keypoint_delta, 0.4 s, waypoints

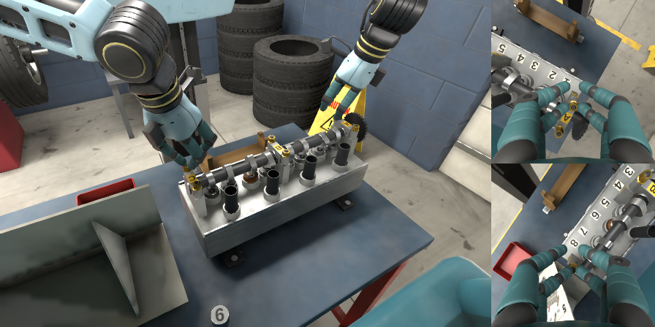R -101 312 379, 12 96 26, 91 0 -41, 14, tips 19 -16 131, 19 15 131, -19 12 130, -19 -8 128. L 200 316 547, -24 96 17, 56 0 83, 11, tips 19 15 130, 19 -12 129, -19 -13 130, -19 15 130. Base. Camera 509, 0 66 75, 100 0 0

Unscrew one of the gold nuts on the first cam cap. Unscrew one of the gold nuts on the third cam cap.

R497497501504500505512501489t500496500i500504501m500507501r500488503 L498494498516500513493500499t500505501i500491502m500494501r500503501 B500500500
